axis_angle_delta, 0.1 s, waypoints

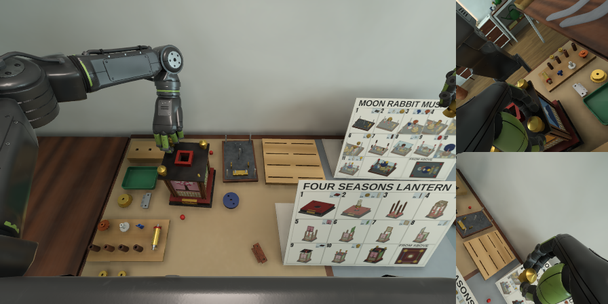R 352 -395 455, 0 0 -100, 92 40 0, 18, tips 15 28 124, 24 61 125, 6 61 126, -10 43 56, -22 42 51. L 462 175 215, 0 1 -100, 100 -5 0, 37, tips 15 -21 124, 24 -73 126, 6 -73 125, -10 -41 65, -21 -40 59. Base. Head 0 55. Camera 95 -2 683, 57 0 -82, 0 -100 0

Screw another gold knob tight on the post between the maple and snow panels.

right position: 0.0 2.0 0.7; rotation: 0.00 1.00 -0.04 0.5; gripper: 0.3; thumb: 0.0 0.9 -0.2; index: -0.1 -0.5 -0.1; middle: 0.0 -0.4 -0.2; ring: 0.0 0.0 0.0; little: 0.1 -0.1 0.1
left position: 0.0 0.0 2.1; rotation: 0.54 0.14 0.83 0.5; gripper: 3.7; thumb: 0.0 0.0 0.0; index: 0.0 0.0 0.0; middle: -0.1 -0.1 0.0; ring: 0.0 0.0 0.0; little: 0.0 0.1 0.1
base: 0.0 0.0 0.0
head: -0.2 -0.1
